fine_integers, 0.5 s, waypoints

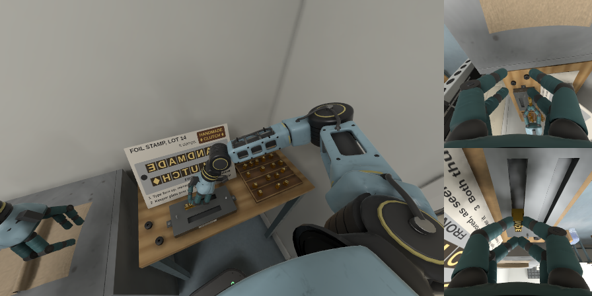R 404 -73 918, 5 47 -88, -99 10 0, 8, tips 19 -12 130, 19 12 131, -19 5 128, -19 -5 128. L 421 264 1018, -8 -28 -96, 96 -27 0, 33, tips 19 25 131, 19 -24 131, -19 -24 131, -19 24 131. Base. Head -28 45. Camera 125 -38 1454, 62 -34 -71, -48 -88 0
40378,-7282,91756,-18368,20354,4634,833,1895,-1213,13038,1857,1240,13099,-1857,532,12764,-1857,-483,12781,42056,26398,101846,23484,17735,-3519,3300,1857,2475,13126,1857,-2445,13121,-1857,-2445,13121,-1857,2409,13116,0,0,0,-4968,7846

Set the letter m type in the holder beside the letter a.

40406,-7084,90571,-18349,20374,4625,0,1885,839,11967,1857,-1966,11195,-1857,-1564,11465,-1857,1699,11386,42037,26369,101863,23599,17631,-3455,3294,1857,2407,13088,1857,-2405,13147,-1857,-2404,13147,-1857,2412,13143,-23,3,-6,-4966,7846
